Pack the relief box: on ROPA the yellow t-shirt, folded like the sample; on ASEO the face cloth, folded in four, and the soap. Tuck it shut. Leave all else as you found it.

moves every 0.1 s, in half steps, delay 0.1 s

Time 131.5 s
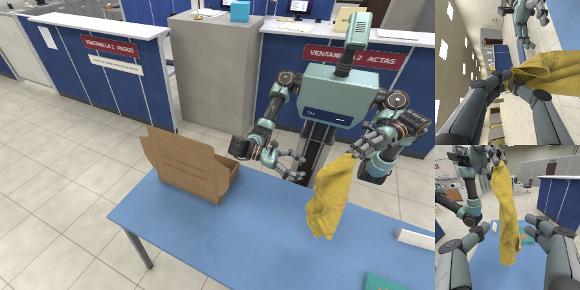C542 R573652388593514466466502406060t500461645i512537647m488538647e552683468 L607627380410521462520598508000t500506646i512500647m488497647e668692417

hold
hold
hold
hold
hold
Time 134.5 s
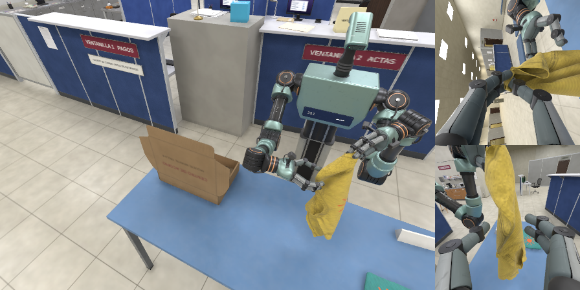C542 R587658382596514475475503403058t500462645i512537647m488537647e562682462 L607627379410521462519598508000t500506646i512500647m488497647e668692417

Rt500505500i500494500m500495500
Rt500505500i500494500m500495500
Rt500505500i500494500m500494500
Rt500505500i500494500m500494500
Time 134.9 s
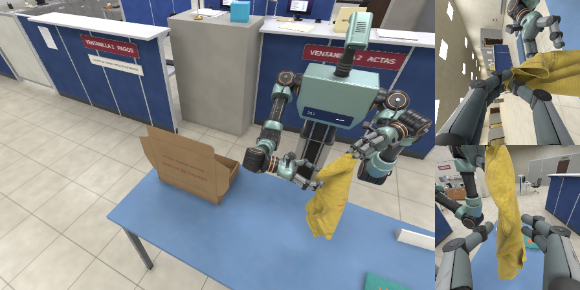C542 R587658382596514475475503403046t500468645i512530647m488531647e562682462 L607627379410521462519598508000t500506646i512500647m488497647e668692417

Rt500505500i500494500m500494500
Rt500505500i500494500m500494500
Rt500505500i500494500m500494500
Rt500505500i500494500m500494500
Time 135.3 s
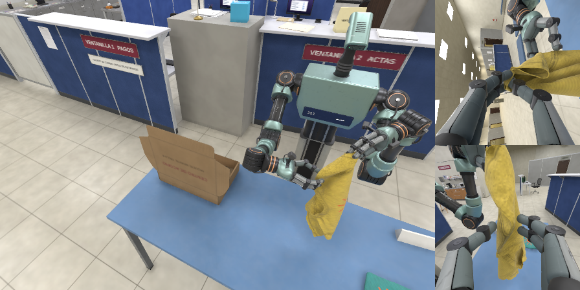C542 R587658382596514475475503403033t500474645i512523647m488524647e562682462 L607627379410521462519598508000t500506646i512500647m488497647e668692417

Rt500505500i500494500m500494500
Rt500505500i500494500m500494500
Rt500505500i500494500m500494500
Rt500505500i500494499m500494499
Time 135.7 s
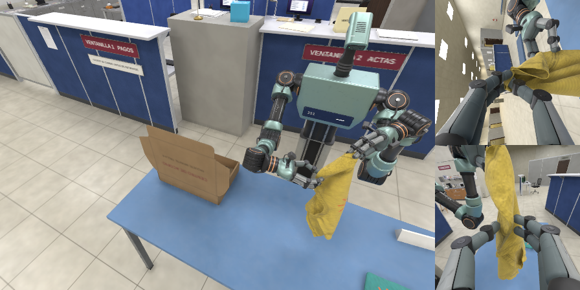C542 R587658382596514475475503403020t500480645i512516647m488517647e562682462 L607627379410521462519598508000t500506646i512500647m488497647e668692417

Rt500505500i500494499m500494499
Rt500505500i500494500m500495500
Rt500505500i500495500m500495500
Rt500505500i500495500m500496500
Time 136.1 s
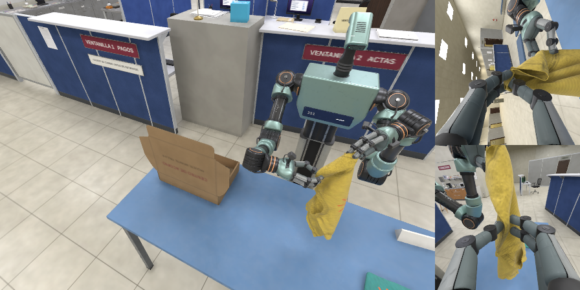C542 R587658382596514475475503403007t500486645i512510647m488511646e562682462 L607627379410521462519598508000t500506646i512500647m488497647e668692417

Rt500505500i500494500m500495500
Rt500505500i500495500m500495500
Rt500505500i500495500m500495500
Rt500506500m500494500
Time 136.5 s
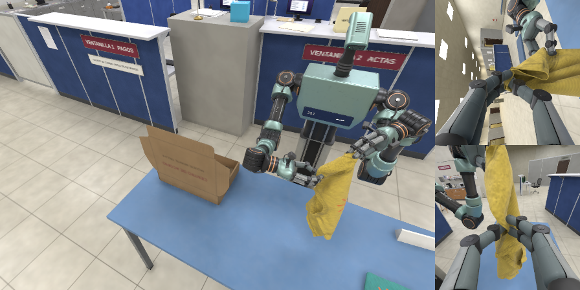C542 R587658382596514475475503403000t500491646i512505647m488506647e562682462 L607627379410521462519598508000t500506646i512500647m488497647e668692417

Rt500504498i500495498m500496498
Rt500518491i500485492m500486493
Rt500529482i500475486m500477487
Rt500534477i500471483m500473484
Rt500533478i500472483
Rm500475485
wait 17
R496482508501504502500 L501506504
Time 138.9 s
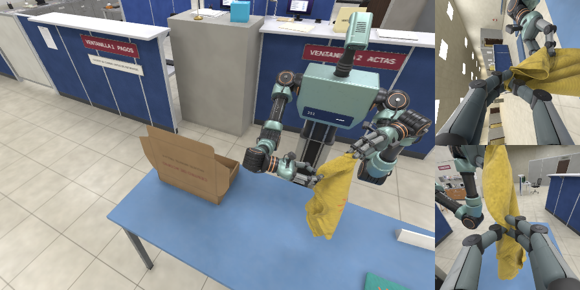C542 R587658382596514475475503403000t500493646i512503647m488502646e562682462 L607627379410521462519598508000t500506646i512500647m488497647e668692417

R492466513500510506500 L502514506
R491460516501512508500 L504516507
R491460516501510508500 L504516507
R490458514501510508500 L504518505
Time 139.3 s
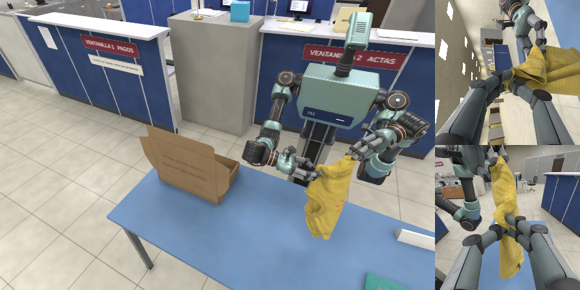C542 R586653383594517470469503405000t500493646i512503647m488502646e561682463 L607630380410521462519598508000t500506645i512500647m488497647e669694419

R492458513501512508500 L501518504
R492460513501512508500 L501518504
R491460516501510508500 L502516506
R491458516501510508500 L504518505
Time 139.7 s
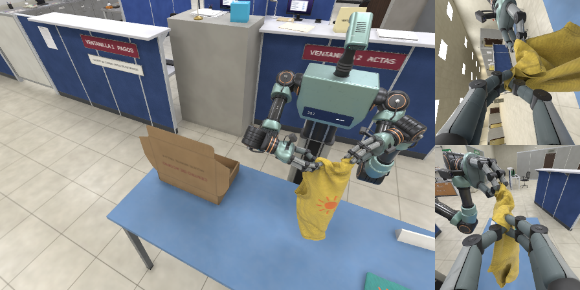C542 R584644385590523463461501408000t500493646i512503647m488502646e559681463 L608634380410521462519598508000t500506645i512500647m488497647e671698422

R492460513501510508500 L504518505
R492460513501512508500 L504518505
R492460513501512508500 L502516506
R491458516501510508500 L502518506
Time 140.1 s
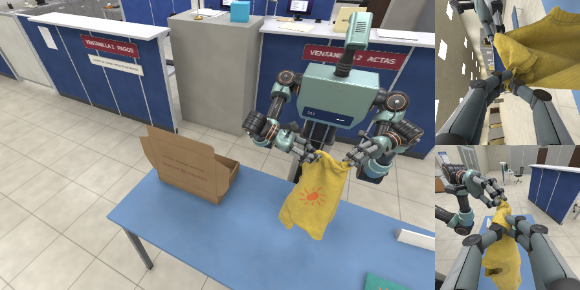C542 R581636388585529456454499411000t500493646i512503647m488502646e556678462 L608638381410521462519598508000t500506645i512500647m488497647e674701425

R492462513501510508500 L502516506
R495476510 L501510504
R500490506501502502500
R501498502
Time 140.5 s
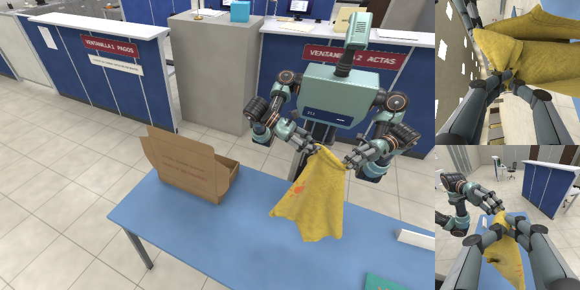C542 R579629390580534450448497414000t500493646i512503647m488502646e554674460 L608642381410521462519598508000t500506645i512500647m488497647e675703428

hold
hold
Lt500471481i500522486m500524486
Lt500487491i500506494m500508494
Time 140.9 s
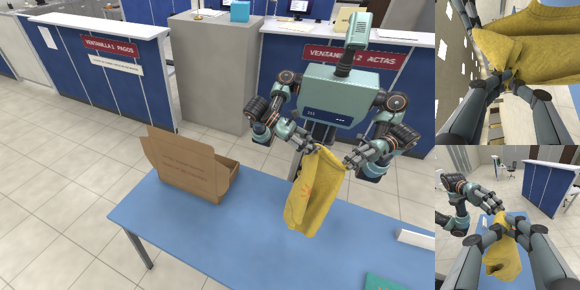C542 R579629389580534451448497415000t500493646i512503647m488502646e554673460 L608642381410521462519598508000t500506645i512500647m488497647e675703428

Lt500511499i500483500m500486499
Lt500523500i500472500m500478499
Lt500526501i500472501m500473500
Lt500517501m500482501
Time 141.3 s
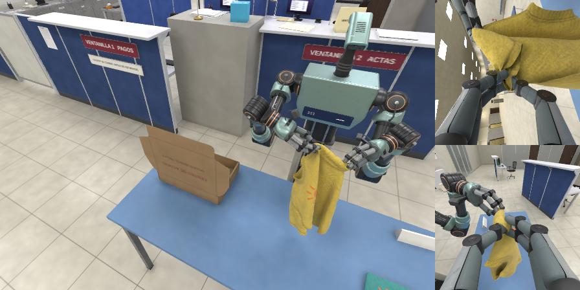C542 R579629390580534451448497414000t500493646i512503647m488502646e554673460 L608642381410521462519598508008t500514644i512488646m488488646e675703428

Lt500506500i500493500m500492500
Li500499500m500499500
Lt500499500
hold
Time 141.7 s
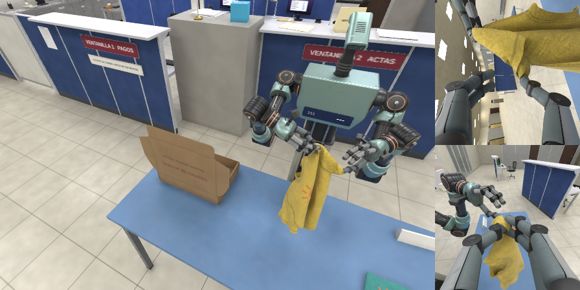C542 R579629390580534451448497414000t500493646i512503647m488502646e554673460 L608642381410521462519598508042t500530645i512471646m488472646e675703428

hold
hold
hold
hold
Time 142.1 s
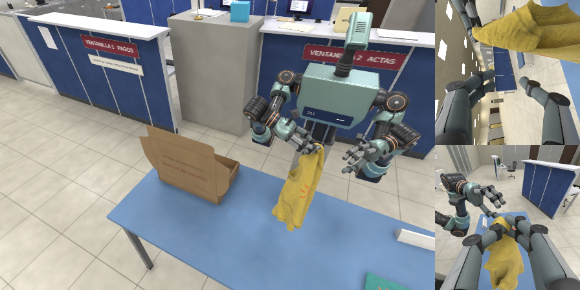C542 R579629390580534451448497414000t500493646i512503647m488502646e554673460 L608642381410521462519598508040t500529645i512472646m488472646e675703428

hold
hold
hold
hold
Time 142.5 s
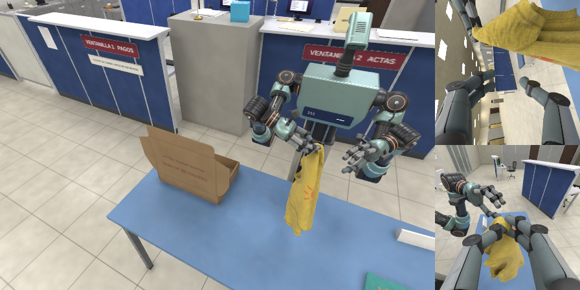C542 R579629390580534451448497414000t500493646i512503647m488502646e554673460 L608642381410521462519598508040t500529645i512472646m488472646e675703428

hold
hold
hold
hold
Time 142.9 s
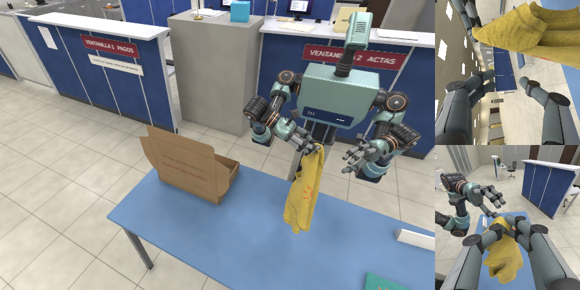C542 R579629390580534451448497414000t500493646i512503647m488502646e554673460 L608642381410521462519598508040t500529645i512472646m488472646e675703428

hold
hold
hold
hold
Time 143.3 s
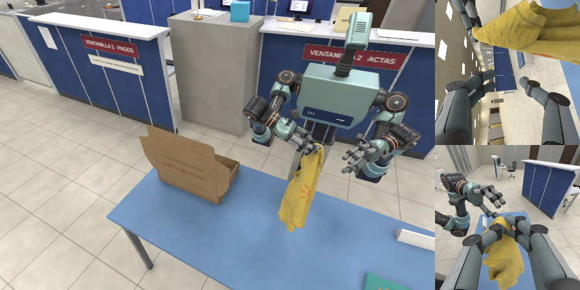C542 R579629390580534451448497414000t500493646i512503647m488502646e554673460 L608642381410521462519598508040t500529645i512472646m488472646e675703428

hold
hold
hold
hold
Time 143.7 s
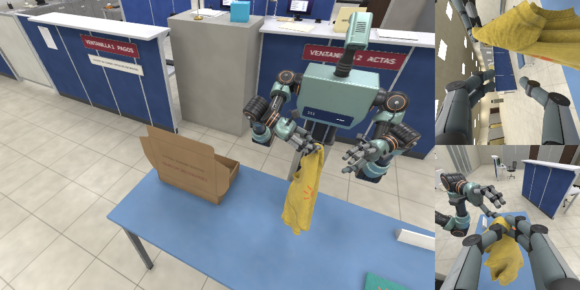C542 R579629390580534451448497414000t500493646i512503647m488502646e554673460 L608642381410521462519598508040t500529645i512472646m488472646e675703428

hold
hold
hold
hold
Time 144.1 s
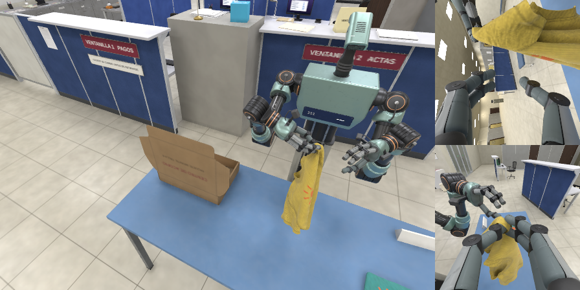C542 R579629390580534451448497414000t500493646i512503647m488502646e554673460 L608642381410521462519598508040t500529645i512472646m488472646e675703428

hold
hold
hold
hold
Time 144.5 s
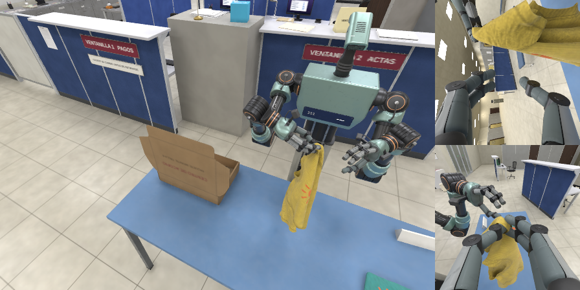C542 R579629390580534451448497414000t500493646i512503647m488502646e554673460 L608642381410521462519598508040t500529645i512472646m488472646e675703428

hold
hold
hold
hold
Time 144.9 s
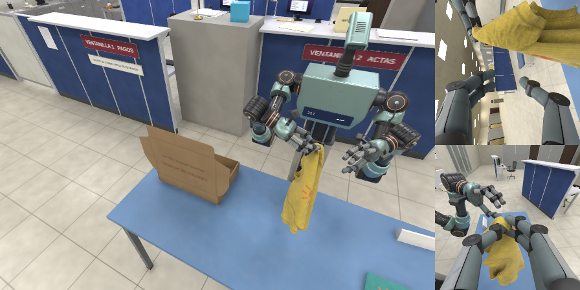C542 R579629390580534451448497414000t500493646i512503647m488502646e554673460 L608642381410521462519598508040t500529645i512472646m488472646e675703428

hold
hold
hold
hold
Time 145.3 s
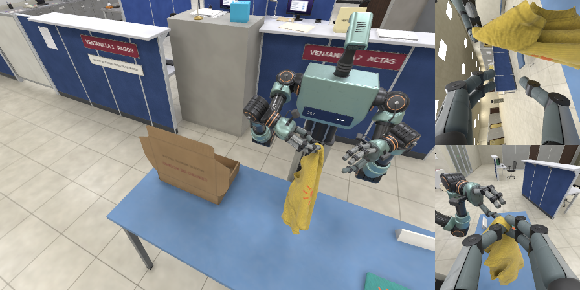C542 R579629390580534451448497414000t500493646i512503647m488502646e554673460 L608642381410521462519598508040t500529645i512472646m488472646e675703428

hold
hold
hold
L513526502511496502500t500509500i500491500m500491500
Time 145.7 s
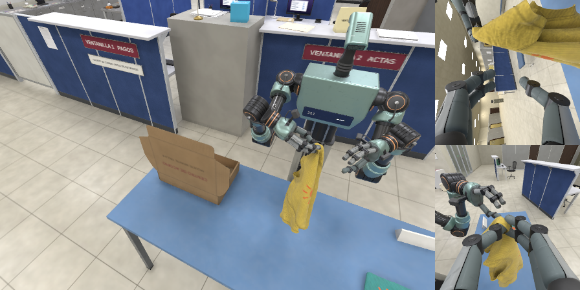C542 R579629390580534451448497414000t500493646i512503647m488502646e554673460 L608642381410521462519598508040t500529645i512472646m488472646e675703428

L526552502525494504500t500510500i500490500m500490500
L534564501531492504500
L534560501530492502500i500496500
L530562502530492502500
